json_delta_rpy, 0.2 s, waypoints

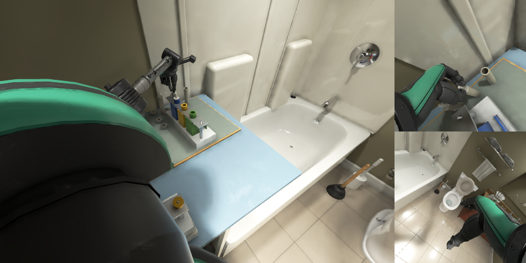R 423 -420 512, 0 0 -100, 100 0 0, 96, tips 15 -12 123, 21 106 124, 4 106 125, -13 107 122, -28 104 102. L 466 747 140, 0 0 -100, -27 -96 0, 9, tips 15 -35 124, 24 -59 125, 6 -59 125, -10 -40 66, -22 -39 59. Base. Head 50 42. Camera 68 64 558, 46 57 -69, 76 -65 -2

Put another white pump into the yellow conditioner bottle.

{"right": {"position": {"x": 0.1, "y": -0.6, "z": 0.2}, "rotation": {"roll": 0.0, "pitch": -0.1, "yaw": 0.0}}, "left": {"position": {"x": -0.2, "y": -0.1, "z": -0.2}, "rotation": {"roll": 0.5, "pitch": -0.3, "yaw": 0.6}, "grip": 0.02, "thumb": {"thumb_x": 0.0, "thumb_y": -2.2, "thumb_z": 0.0}, "index": {"index_x": 0.0, "index_y": 5.0, "index_z": 0.0}, "middle": {"middle_x": 0.0, "middle_y": 4.0, "middle_z": 0.0}, "ring": {"ring_x": 0.0, "ring_y": -0.2, "ring_z": 0.3}, "little": {"little_x": 0.3, "little_y": 0.0, "little_z": -0.2}}, "head": {"pan": -0.1, "tilt": -0.1}}
